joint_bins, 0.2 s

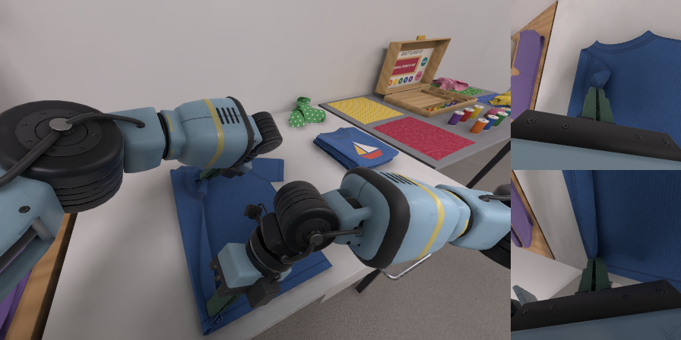R joints 115 26 -85 121 -83 57 -115, 343 60 806, -28 59 -76, 33 -68 -65, 3. L joints 136 -4 -119 56 83 -106 69, 639 134 818, 11 72 -69, 32 -68 -66, 3. Torso joints 262. Base. Head 0 40. Camera 242 0 1172, 77 0 -64, 0 -100 0

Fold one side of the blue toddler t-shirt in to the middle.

127 130 125 127 129 123 124 1 124 124 126 121 126 128 125 2 130 128 128 128 128 128
